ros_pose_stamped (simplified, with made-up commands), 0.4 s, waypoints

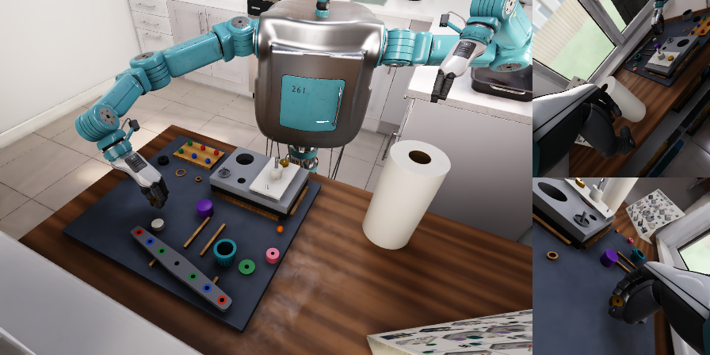R 570 -373 63, 1 0 -100, 43 90 0, 19, tips 15 30 124, 24 63 125, 7 64 125. L 330 298 280, 0 0 -100, -87 50 1, 12, tips 17 -27 106, 18 -66 108, 7 -43 74. Base. Camera 1066 -28 650, -72 -9 -68, -14 99 2
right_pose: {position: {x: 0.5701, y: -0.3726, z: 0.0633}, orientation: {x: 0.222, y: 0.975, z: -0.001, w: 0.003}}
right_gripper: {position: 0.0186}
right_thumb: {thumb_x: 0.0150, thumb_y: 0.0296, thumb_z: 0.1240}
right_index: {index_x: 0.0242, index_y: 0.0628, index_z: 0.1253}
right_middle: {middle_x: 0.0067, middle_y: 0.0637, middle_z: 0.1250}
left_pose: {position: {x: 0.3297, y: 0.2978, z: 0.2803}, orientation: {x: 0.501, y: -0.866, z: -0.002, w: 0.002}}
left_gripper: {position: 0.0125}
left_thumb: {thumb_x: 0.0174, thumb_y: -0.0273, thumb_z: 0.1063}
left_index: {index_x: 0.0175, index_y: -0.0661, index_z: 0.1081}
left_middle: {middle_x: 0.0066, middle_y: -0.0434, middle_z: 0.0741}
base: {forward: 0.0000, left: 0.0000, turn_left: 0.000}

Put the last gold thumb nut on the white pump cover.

right_pose: {position: {x: 0.5369, y: -0.2326, z: 0.1006}, orientation: {x: 0.049, y: 0.999, z: 0.002, w: -0.002}}
right_gripper: {position: 0.0037}
right_thumb: {thumb_x: 0.0159, thumb_y: 0.0405, thumb_z: 0.1211}
right_index: {index_x: 0.0231, index_y: 0.0569, index_z: 0.1236}
right_middle: {middle_x: 0.0065, middle_y: 0.0582, middle_z: 0.1231}
left_pose: {position: {x: 0.3299, y: 0.2980, z: 0.2802}, orientation: {x: 0.501, y: -0.866, z: -0.002, w: 0.002}}
left_gripper: {position: 0.0128}
left_thumb: {thumb_x: 0.0174, thumb_y: -0.0270, thumb_z: 0.1068}
left_index: {index_x: 0.0181, index_y: -0.0661, index_z: 0.1081}
left_middle: {middle_x: 0.0066, middle_y: -0.0436, middle_z: 0.0736}
